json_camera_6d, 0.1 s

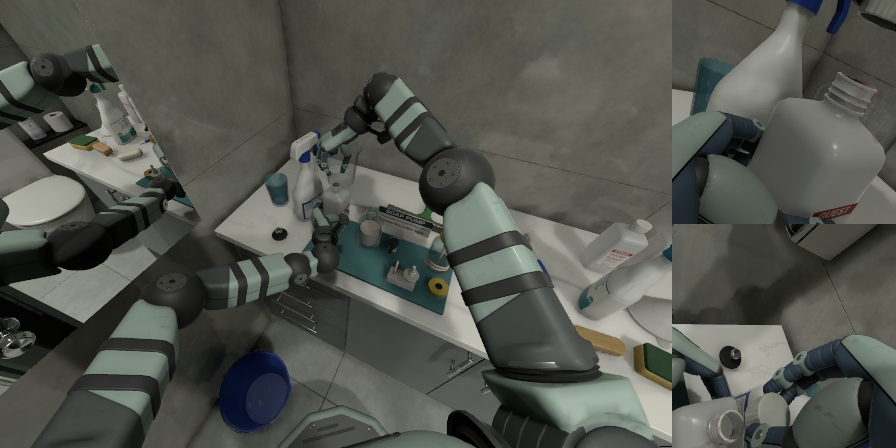R -4 -137 634, 0 67 75, -100 7 -7, 22, tips 13 20 104, 20 54 106, 6 56 105, -9 36 47. L -1 -47 730, 57 -40 72, 80 46 -38, 58, tips 15 -5 104, 18 -76 105, 4 -75 105, -10 -75 102. Base. Head -12 48. Camera 606, 0 -67 -75
{"right": {"position": [-0.004, -0.137, 0.634], "rotation": [0.098, 0.743, -0.662, -0.995, 0.071, -0.067], "gripper": 0.022, "thumb": [0.013, 0.020, 0.104], "index": [0.020, 0.054, 0.106], "middle": [0.006, 0.056, 0.105], "ring": [-0.009, 0.036, 0.047]}, "left": {"position": [-0.001, -0.047, 0.730], "rotation": [0.183, -0.791, -0.585, 0.802, 0.464, -0.377], "gripper": 0.058, "thumb": [0.015, -0.005, 0.104], "index": [0.018, -0.076, 0.105], "middle": [0.004, -0.075, 0.105], "ring": [-0.010, -0.075, 0.102]}, "base": [0.000, 0.000, 0.000], "head": [-0.208, 0.839]}

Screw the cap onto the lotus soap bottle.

{"right": {"position": [-0.003, -0.136, 0.633], "rotation": [0.097, 0.743, -0.662, -0.995, 0.071, -0.067], "gripper": 0.007, "thumb": [0.014, 0.038, 0.099], "index": [0.020, 0.047, 0.104], "middle": [0.005, 0.045, 0.100], "ring": [-0.009, 0.036, 0.047]}, "left": {"position": [-0.001, -0.045, 0.732], "rotation": [0.184, -0.794, -0.579, 0.802, 0.462, -0.379], "gripper": 0.044, "thumb": [0.014, -0.035, 0.099], "index": [0.017, -0.059, 0.104], "middle": [0.003, -0.065, 0.104], "ring": [-0.010, -0.071, 0.102]}, "base": [0.000, 0.000, 0.000], "head": [-0.208, 0.838]}
